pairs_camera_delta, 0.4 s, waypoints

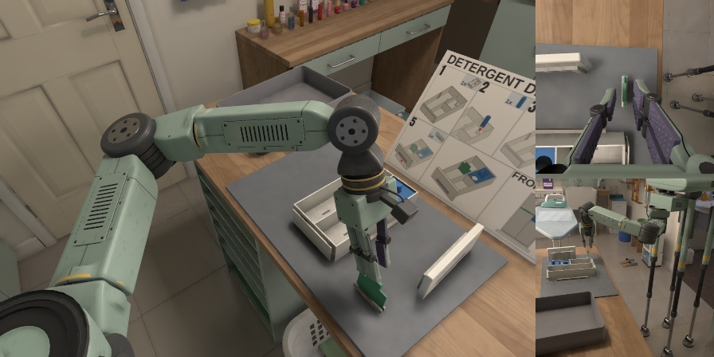R 182 141 565, 25 89 39, -83 40 -39, 24. Camera 1429, -8 -71 -70

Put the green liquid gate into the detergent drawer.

position x=+6 y=+34 z=+25 rotation rx=+0.0 ry=+1.1 rz=+0.2
